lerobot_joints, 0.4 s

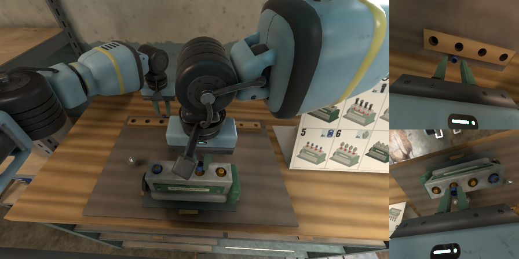R joints 139 14 -99 112 -72 79 -85, 374 3 162, 0 0 -100, -1 100 0, 16. L joints 117 15 -98 52 95 -83 37, 656 152 51, 0 -1 -100, -1 100 -1, 31. Torso joints 399. Base. Head 3 48. Camera 195 4 472, 67 4 -74, 6 -100 0
{"right_j1.pos": 138.9, "right_j2.pos": 13.8, "right_j3.pos": -98.6, "right_j4.pos": 112.4, "right_j5.pos": -71.6, "right_j6.pos": 79.2, "right_j7.pos": -85.0, "right_grip.pos": 14, "left_j1.pos": 116.7, "left_j2.pos": 15.2, "left_j3.pos": -98.0, "left_j4.pos": 51.8, "left_j5.pos": 95.0, "left_j6.pos": -83.3, "left_j7.pos": 36.8, "left_grip.pos": 28, "t1.pos": 399.1, "forward.pos": 0.0, "left.pos": 0.0, "turn_left.pos": 0.0, "pan.pos": 3.2, "tilt.pos": 48.1}

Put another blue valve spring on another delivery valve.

{"right_j1.pos": 137.3, "right_j2.pos": 13.5, "right_j3.pos": -100.0, "right_j4.pos": 113.1, "right_j5.pos": -73.9, "right_j6.pos": 77.9, "right_j7.pos": -84.2, "right_grip.pos": 0, "left_j1.pos": 115.3, "left_j2.pos": 14.8, "left_j3.pos": -98.0, "left_j4.pos": 50.9, "left_j5.pos": 94.2, "left_j6.pos": -82.1, "left_j7.pos": 36.3, "left_grip.pos": 28, "t1.pos": 399.1, "forward.pos": 0.1, "left.pos": 0.0, "turn_left.pos": 0.0, "pan.pos": 3.1, "tilt.pos": 48.1}
